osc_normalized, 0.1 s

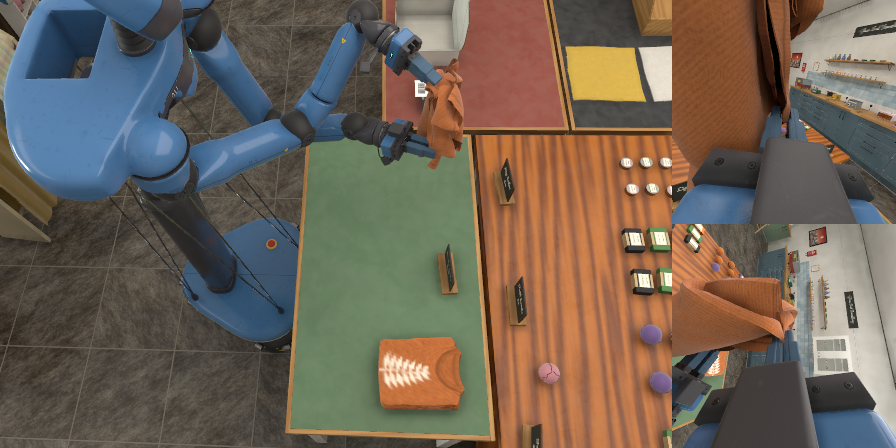R 654 16 715, 73 -65 -22, 16 -14 98, 5. L 669 -46 527, 88 -45 18, -45 -89 0, 12. Base. Camera 508 -812 1699, -6 43 -90, 100 3 -5

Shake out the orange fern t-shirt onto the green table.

[0.000, 0.000, 0.000, 0.000, 0.000, 0.000, 0.95, 0.003, 0.008, 0.001, 0.000, 0.000, 0.000, 0.86, 0.000, 0.000, 0.000]
